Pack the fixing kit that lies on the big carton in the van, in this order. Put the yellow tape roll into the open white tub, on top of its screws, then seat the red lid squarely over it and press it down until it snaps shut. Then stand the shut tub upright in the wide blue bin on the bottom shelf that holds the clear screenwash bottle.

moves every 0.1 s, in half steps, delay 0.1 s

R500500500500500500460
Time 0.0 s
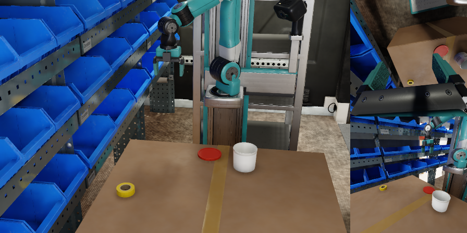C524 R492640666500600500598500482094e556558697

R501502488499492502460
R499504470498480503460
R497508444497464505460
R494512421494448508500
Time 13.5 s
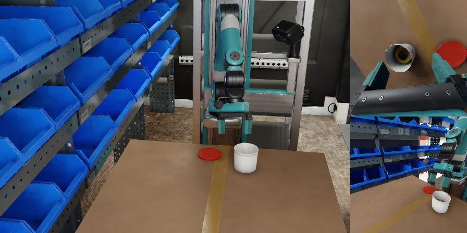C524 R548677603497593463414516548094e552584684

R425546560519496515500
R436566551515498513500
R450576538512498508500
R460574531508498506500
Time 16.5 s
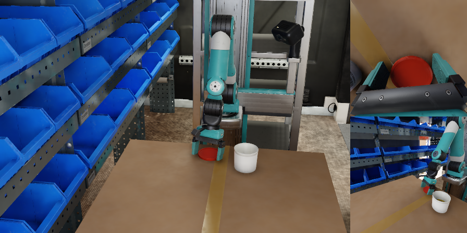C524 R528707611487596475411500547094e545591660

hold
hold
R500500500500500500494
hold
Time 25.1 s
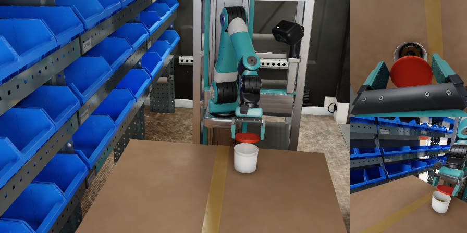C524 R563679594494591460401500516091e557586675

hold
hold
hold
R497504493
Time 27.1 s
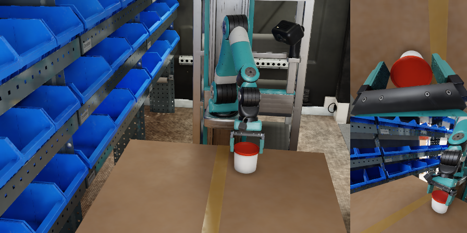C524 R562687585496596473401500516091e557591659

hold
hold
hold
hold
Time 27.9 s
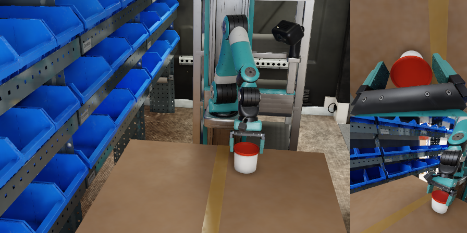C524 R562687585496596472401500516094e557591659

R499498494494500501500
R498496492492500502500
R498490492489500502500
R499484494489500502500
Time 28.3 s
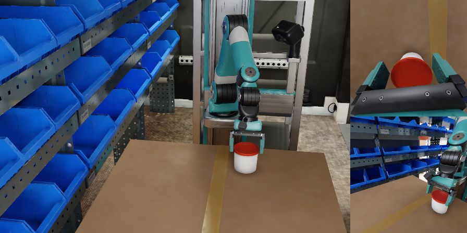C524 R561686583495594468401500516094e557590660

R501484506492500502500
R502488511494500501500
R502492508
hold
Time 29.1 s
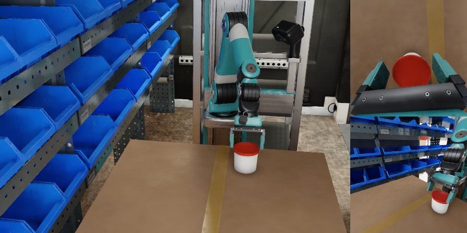C524 R561684585494593463401500516094e558589664

hold
R500502510500500500460
R502504518500500500460
R503504517500500500460
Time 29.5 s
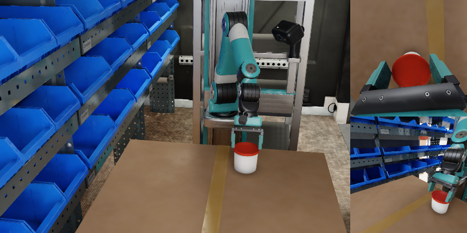C524 R562684586494593463401500516062e557589665

R503508509
R502512504
R501518503
R502518501
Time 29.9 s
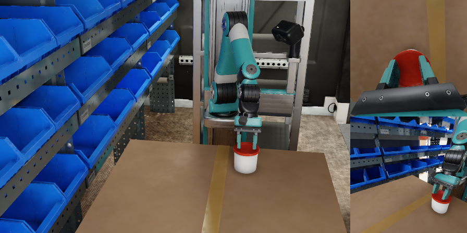C524 R562685588494593463401500516043e558589665

R502522501500500500500
R500526500
R500532500
hold
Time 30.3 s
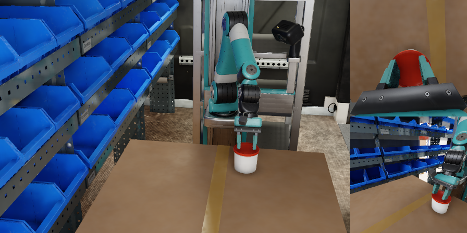C524 R562686588494592462401500516043e558589665

hold
hold
hold
hold
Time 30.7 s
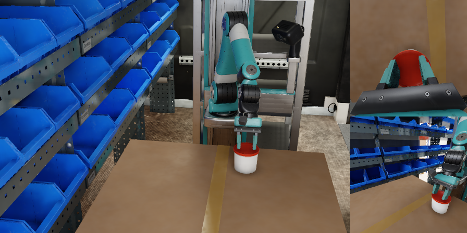C524 R562686588494592462401500516043e558589665

hold
hold
hold
hold
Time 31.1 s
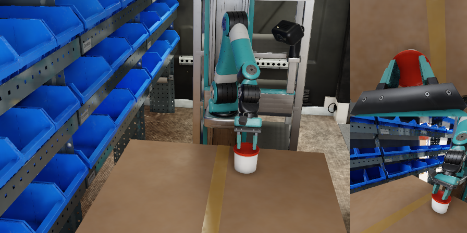C524 R562686588494593463401500516043e558589665

hold
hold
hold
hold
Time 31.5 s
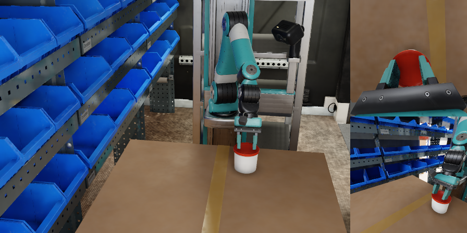C524 R562686588494593463401500516043e558589665

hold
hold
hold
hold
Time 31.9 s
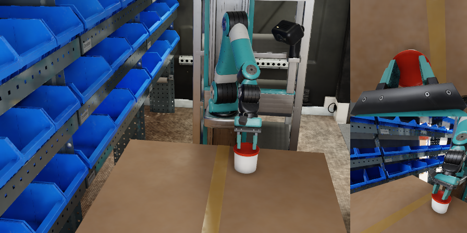C524 R562686588494593463401500516043e558589665

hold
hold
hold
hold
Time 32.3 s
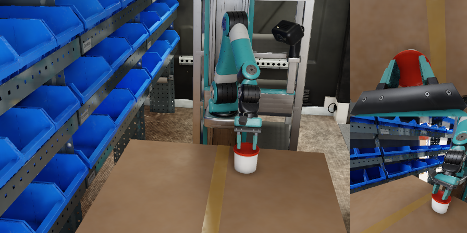C524 R562686588494593463401500516043e558589665

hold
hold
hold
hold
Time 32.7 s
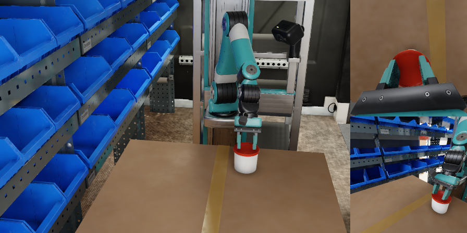C524 R562686588494593463401500516043e558589665

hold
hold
R502514501499502502540
R502496504493506503540
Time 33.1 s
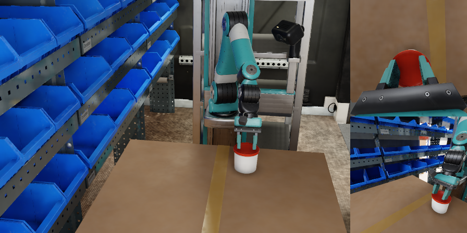C524 R562686588493592462401500517054e558589665

R507486512487512505540
R512478518478518507500
R516486526476522510500
R517496528472522512500
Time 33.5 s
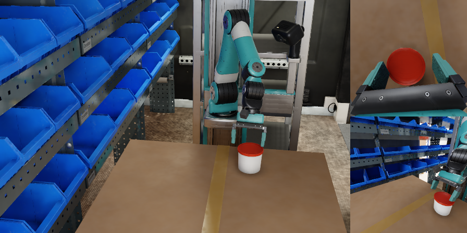C524 R564683591484587452404498528094e560587671

R517506528472522512500
R515512527473524511500
R513522523473524511500
R509530518474524514500
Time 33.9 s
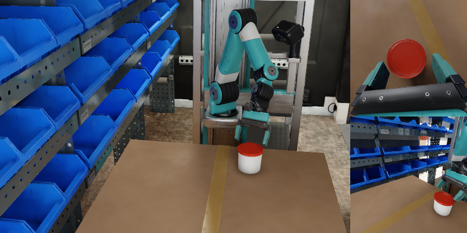C524 R567684596470576442409497542094e566587672

R507542514474524514500
R505548511475522512500
R497546501480516508500
R491536492487512505500
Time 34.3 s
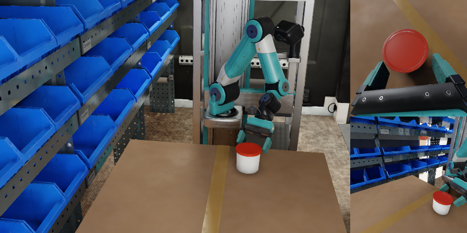C524 R568692599455561435417499556094e581594663

R485528483493506503500
R483522479
R483518479
R486514481
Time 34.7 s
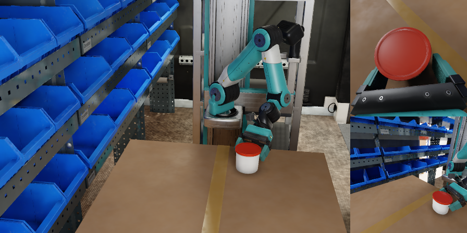C524 R565698595451557434419500559094e588602654

R491508489
hold
hold
hold
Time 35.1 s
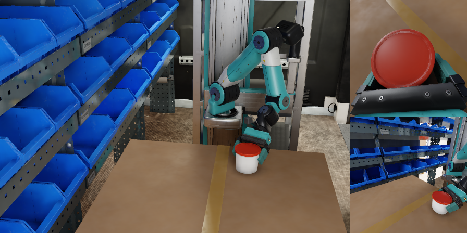C524 R564699593452557434419500559094e587603652

hold
hold
hold
hold
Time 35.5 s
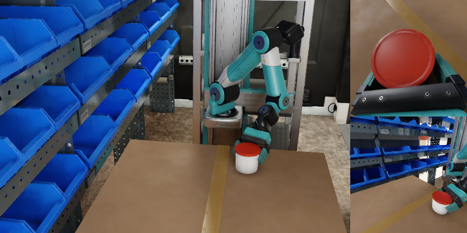C524 R564699593452557434419500559094e587603652

R504500501500502500481
R508500498
R506502499500500500500
hold
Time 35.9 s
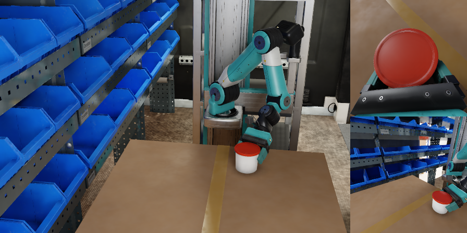C524 R565699593451557434420500560083e588603652

hold
hold
R500502500500500500490
hold
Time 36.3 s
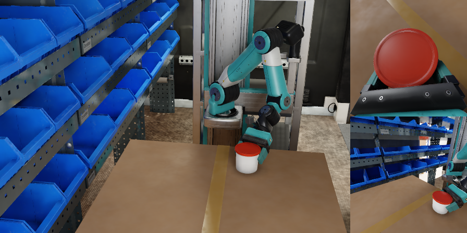C524 R565699593451557434420500559082e588603652

hold
hold
hold
hold
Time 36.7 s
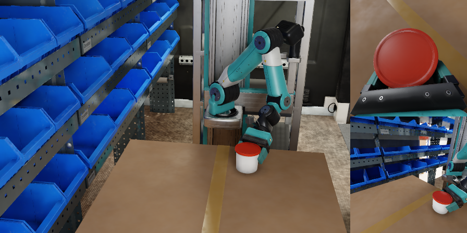C524 R565699593451557434420500559082e588603652

R497498501
R493486503500502500500
R487470505500506500500
R467466516500514500500
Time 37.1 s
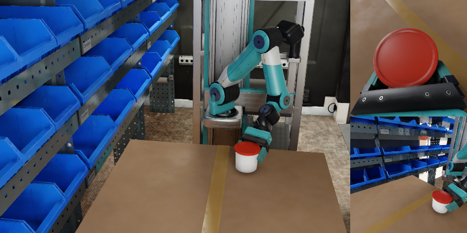C524 R564696594450558435421500561082e586601654

R446474526502522501500
R426482537502530501500
R415488543502536501500
R412492547502538501500
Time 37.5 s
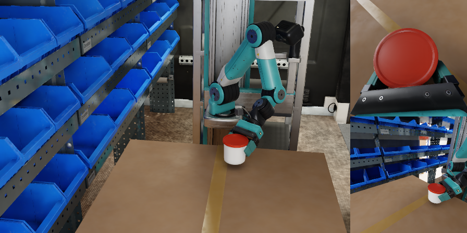C524 R552692600440558445432499573082e581598656

R411492548500540500500
R418492546500538500500
R418492546502538501500
R420492547502538501500
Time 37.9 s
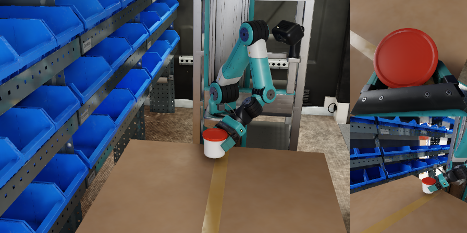C524 R532691611426558467458498591082e573595655

R424492547501538503500
R423492549501538503500
R422490551501538503500
R422490554501538503500
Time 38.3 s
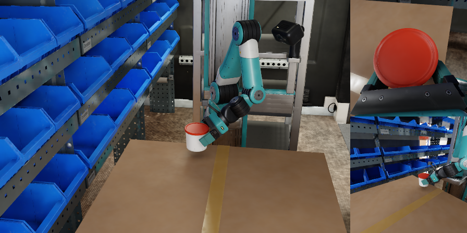C524 R516689621419558488484497599082e565595653

R419490559501538503500
R418492560501538503500
R417490565499536504500
R415490568498536506500
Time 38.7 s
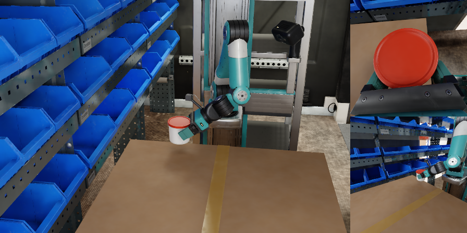C524 R499688633418556511511497599082e555594652

R413488571498534506500
R413490571497532508500
R416490573496530509500
R416490573495528511500
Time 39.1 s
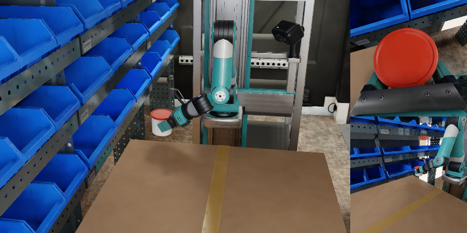C524 R481686648420553529534500594082e542595653

R416490573495526511500
R418490570497524512500
R419488569495522514500
R428488560497518512500
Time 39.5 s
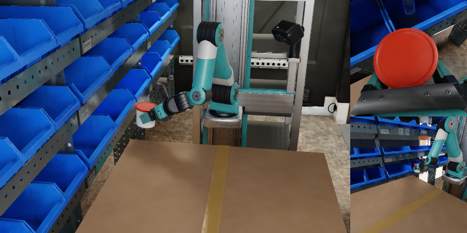C524 R464684663422547541550507586082e529596655

R439488550496514509500
R459492532497510508500
R476494518498506506500
R487496505
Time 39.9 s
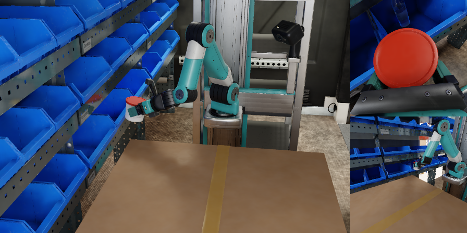C524 R454682672424544547557511582082e522598658

hold
hold
R501500498
hold
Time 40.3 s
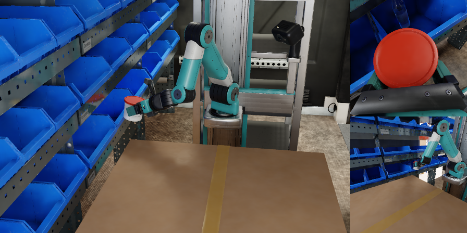C524 R454682672423544547557512582082e522598658

hold
hold
hold
hold
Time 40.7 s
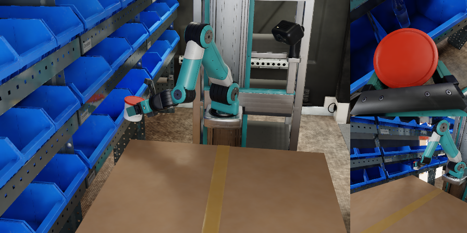C524 R454682672423544547557512582082e522598658

hold
hold
hold
hold
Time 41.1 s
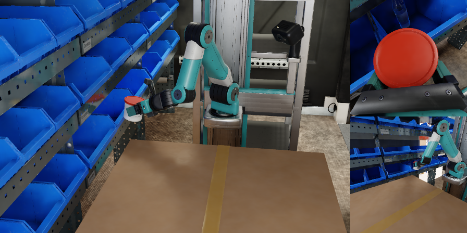C524 R454682672423544547557512582082e522598658

hold
R487498508498502503500
R472496520495506507500
R456494533495510511500
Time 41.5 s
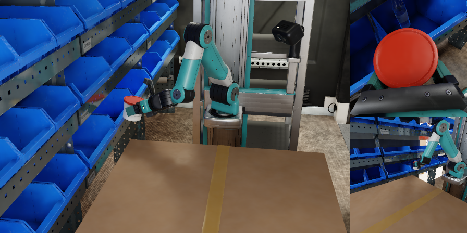C524 R451682674423543548558514580082e520598659

R445492542491512513500
R439494543486512517500
R440496539485512519500
R444500532484510520500
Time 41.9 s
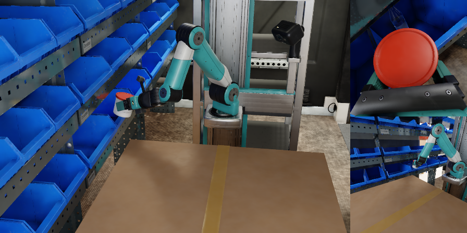C524 R439681682423539551562527573082e512601662

R446502529481510521500
R449506526478508521500
R451508522476508520500
R454510522478506519500
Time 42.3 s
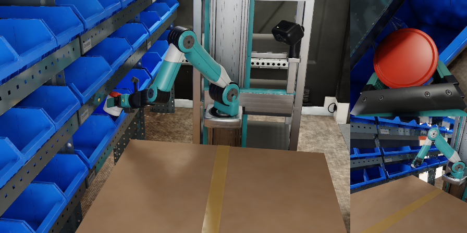C524 R429682687421535551562544565082e505604664

R455512520478506519500
R458514520479504517500
R459516518481504514500
R460516519484504509500
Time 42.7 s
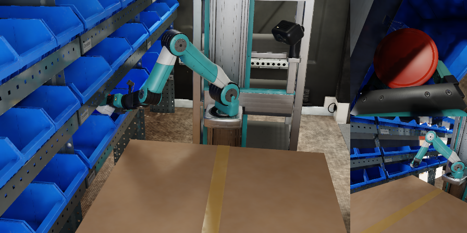C524 R419685692419533548557562554082e497608668

R463518518489502505500
R465516520493500500500
R467518521498500496500
R467520521504498491500
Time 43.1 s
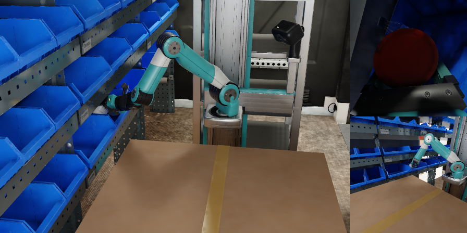C524 R412689696419535547557566549082e493611671

R468524519507496486500
R470524519514492480500
R473522518517490478500
R479522517520488477500
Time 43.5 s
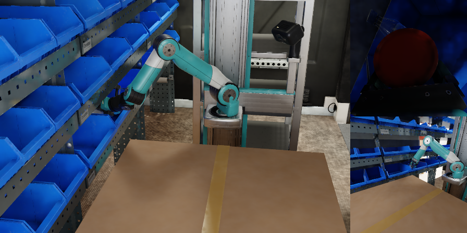C524 R405694700422541547562553558082e488615676

R482524516523488477500
R485524514525486478500
R487526515526486479500
R490528515524488480500
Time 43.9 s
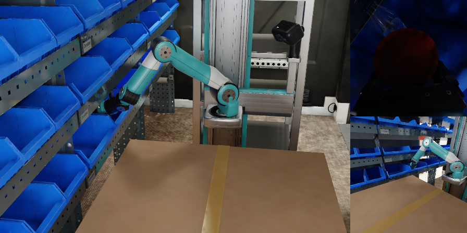C524 R402700704425546547563531571082e485618678

R491530513522488479500
R491536513522486479500
R492540512519486479500
R494540508512488479500
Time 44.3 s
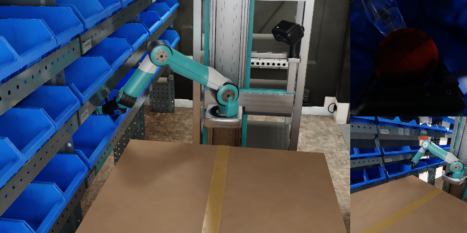C524 R399707706428550548559510580082e481623680

R494534505507492483500
R495526504503494488500
R496520499502494489500
R498508499500496493500
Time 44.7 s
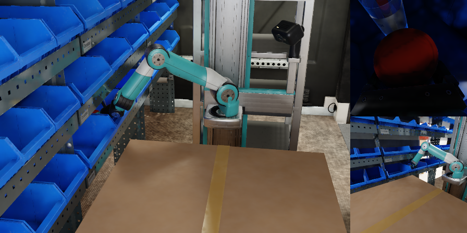C524 R398713707431556546555500583082e479626682

R501502498
R502500501
hold
hold
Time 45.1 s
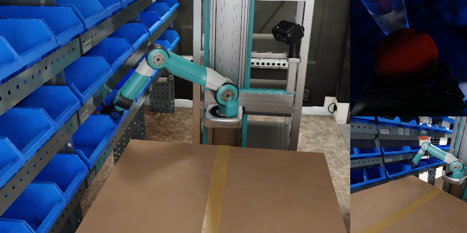C524 R398714707431557545555500584082e479625682

hold
hold
hold
R500500500500500500512
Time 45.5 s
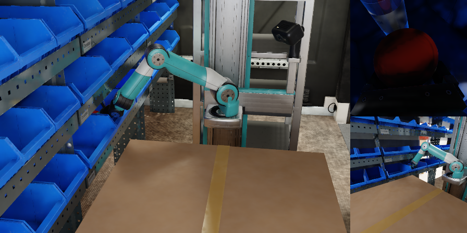C524 R398714707431557545555500584082e479625682

hold
hold
R500500500
hold
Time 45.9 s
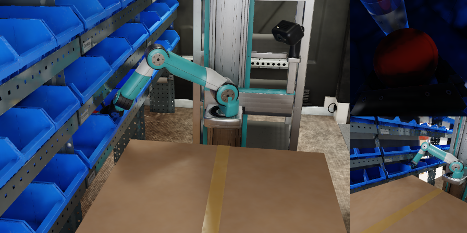C524 R398714707431557545555500584094e479626682

hold
R503498499498500499500
R510492492496500495500
R518482488494500491500
